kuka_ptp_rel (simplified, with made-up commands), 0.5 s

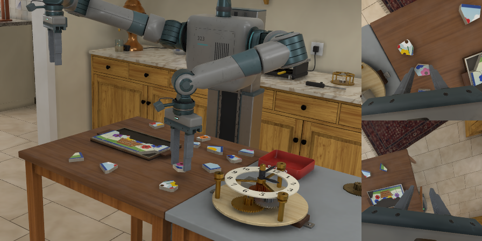R joints 117 53 -102 88 -74 100 62, 618 -400 283, 0 0 -100, -46 -89 0, 53. L joints 99 31 -113 83 -80 73 30, 691 207 45, 0 0 -100, -33 -94 0, 50. Torso joints 656. Base. Camera 1874 923 607, -82 -50 -29, -53 85 4

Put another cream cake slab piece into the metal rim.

L: PTP_REL {A1 1.79, A2 -4.77, A3 -0.13, A4 13.49, A5 -2.68, A6 -2.16, A7 30.12}
L: GRIP(45.5)
